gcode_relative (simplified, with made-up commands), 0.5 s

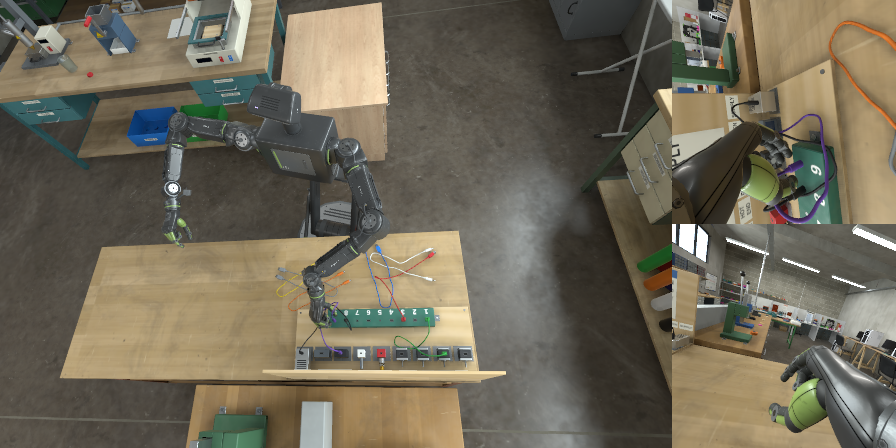R 495 -380 223, 41 45 -79, 89 0 46, 21, tips 15 22 124, 15 72 125, 6 43 74, -10 40 66, -21 39 59. L 611 275 80, 6 63 -77, -88 40 26, 24, tips 15 -27 124, 24 -67 125, 6 -66 125, -10 -40 66, -21 -39 59. Base. Camera 818 578 1492, -38 -26 -89, -29 95 -15

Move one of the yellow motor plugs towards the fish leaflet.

T1 G91 G1 X0.0 Y0.0 Z0.0 A0.0 B0.0 C0.0 S21.2
T2 G91 G1 X-12.2 Y-28.9 Z34.6 A-0.8 B-0.5 C0.5 S24.7
